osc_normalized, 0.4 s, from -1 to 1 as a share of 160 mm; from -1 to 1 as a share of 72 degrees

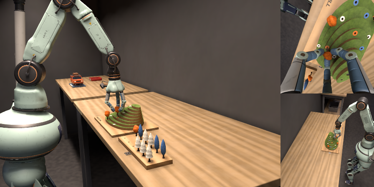R 368 -87 85, 2 -1 -100, 100 2 2, 22, tips 0 -18 146, 16 9 146, -17 10 146. Base. Camera 0 -1280 397, 38 91 -19, 92 -39 -4

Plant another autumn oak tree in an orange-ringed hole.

[0.000, 0.001, -0.030, 0.000, 0.000, 0.000, 0.90, 0.000, 0.000, 0.000, 0.000, 0.000, 0.000, 0.000, 0.000, 0.000, 0.000, 0.000, 0.000]
